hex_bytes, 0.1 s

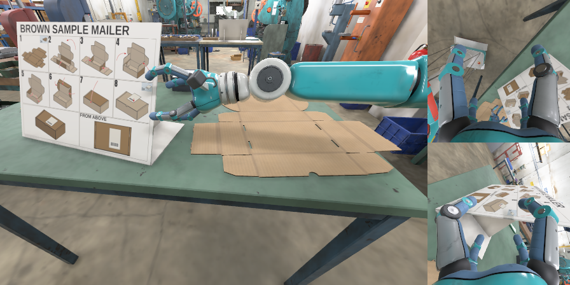R -107 135 328, -97 20 15, 10 -24 96, 92, tips 0 -55 123, 50 0 123, 0 50 123, -50 0 123. L -430 -53 96, 0 100 0, -97 0 24, 126, tips 0 73 123, 73 0 123, 0 -73 123, -73 0 123. Base. Head -18 38. Camera 271, 0 62 79, 100 0 0

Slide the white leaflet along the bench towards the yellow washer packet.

7FF80C8788008008006498008228007D88008008007D8800828800800800800800800800800000800800800800800800800800800800800800800800800800800
